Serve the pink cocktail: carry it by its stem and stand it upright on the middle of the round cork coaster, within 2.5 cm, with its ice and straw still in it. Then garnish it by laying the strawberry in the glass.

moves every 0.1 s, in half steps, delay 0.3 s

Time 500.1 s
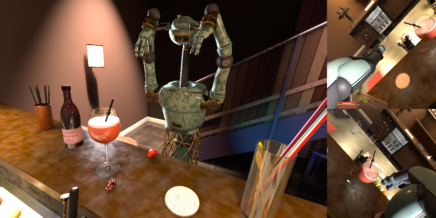C518 R485499431500600500461500408081t513490603i518589604m503590605e485500482 L538499409500600500539500592027t552417564i522382585m503373588e576501441

Li498532494m501544498
Lt502503501i499515494
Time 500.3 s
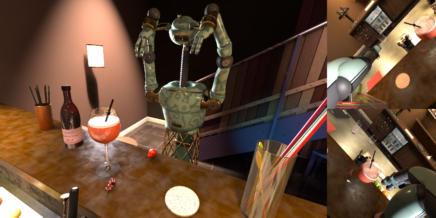C518 R485499431500600500461500408081t513490603i518589604m503590605e485500482 L539499409500600500539500592018t551416564i521392592m503378592e576501441

Lt502502501i500505497
Lm500503498
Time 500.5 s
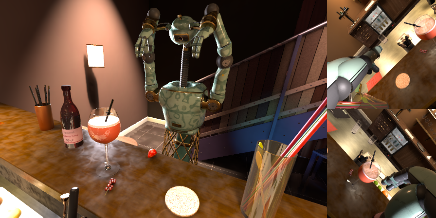C518 R485499431500600500461500408081t513490603i518589604m503590605e485500482 L539499409500600500539500592000t552418566i520423593m504412600e576501441

hold
L496506497
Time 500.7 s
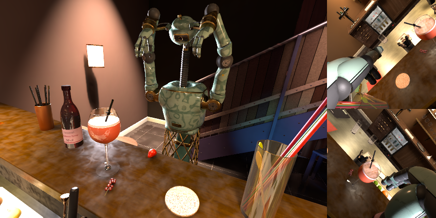C518 R485499431500600500461500408081t513490603i518589604m503590605e485500482 L539499409500600500539500592000t553419567i519431589m504427594e576501441

L484516488500500502500
L470530474503498506500
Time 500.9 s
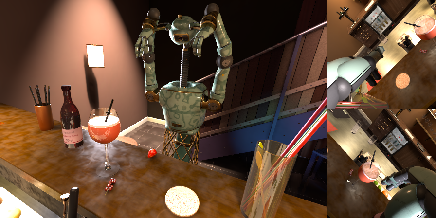C518 R485499431500600500461500408081t513490603i518589604m503590605e485500482 L538499409500600500539500592000t554420567i520432588m504429593e576501441

L458544459505496511500
L453550452509496521500
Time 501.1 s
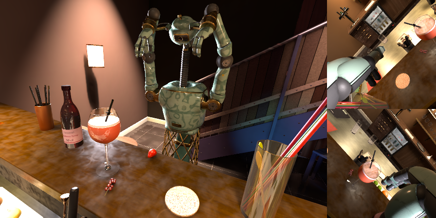C518 R485499431500600500461500408081t513490603i518589604m503590605e485500482 L538500408500600500539500592000t554420567i520432588m504429593e576501440

L453552452514494528500
L456554453516492534500
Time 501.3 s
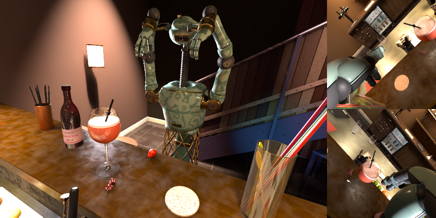C518 R485499431500600500461500408081t513490603i518589604m503590605e485500482 L533504405497600502538500592000t554420567i520432588m504429593e577503436

L458552455514492534500
L460552457514492534500
